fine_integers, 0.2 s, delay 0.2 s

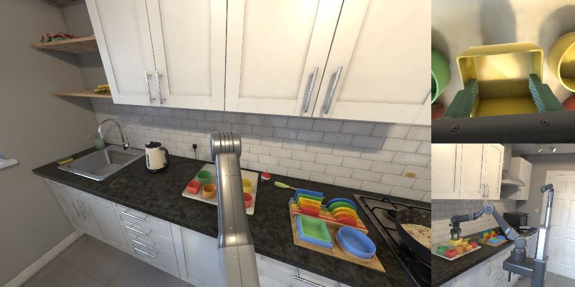R 701 176 116, 1 0 -100, -6 -100 0, 68. Base. Camera -78 27 691, 88 25 -40, 27 -96 0
70139,17597,11631,31397,-992,191,6815,0,0,0

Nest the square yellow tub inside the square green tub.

65367,8002,15788,31392,-1002,159,7063,-1,2,0
